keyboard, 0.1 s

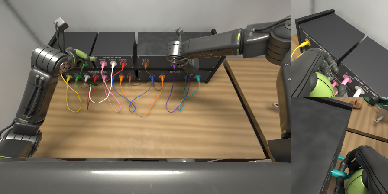R 211 480 481, -4 90 44, 100 7 -5, 0, tips 16 37 105, 19 57 107, 6 46 62, -11 43 55, -22 42 51. L -237 372 437, 52 66 54, 81 -18 -57, 15, tips 17 -26 107, 17 -68 108, 6 -44 74, -10 -40 66, -21 -39 59. Base. Head 0 58. Camera 640, 0 85 53, 100 0 0

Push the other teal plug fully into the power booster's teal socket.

R> a1 w1 j1
